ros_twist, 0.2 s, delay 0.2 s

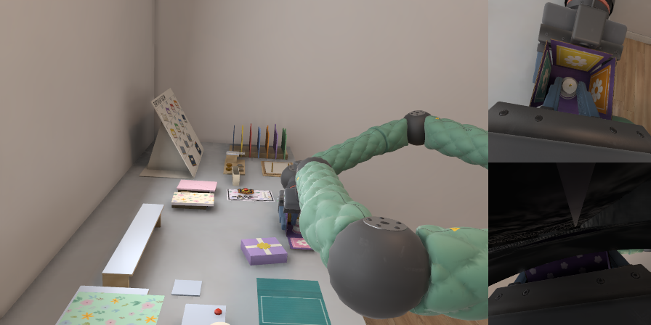R 718 -190 26, -21 93 -31, -98 -22 0, 84. L 724 -207 33, 13 -61 -78, -98 -21 0, 27. Base. Camera 661 925 490, 19 -95 -27, -98 -21 6

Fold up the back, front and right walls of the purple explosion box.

right_twist: {linear: {x: 0.001, y: -0.002, z: -0.001}, angular: {x: 0.00, y: 0.00, z: 0.00}}
right_gripper: {position: 0.084}
left_twist: {linear: {x: -0.009, y: 0.050, z: 0.016}, angular: {x: 0.03, y: -0.02, z: 0.00}}
left_gripper: {position: 0.027}
cmd_vel: {linear: {x: 0.000, y: 0.000}, angular: {z: 0.00}}
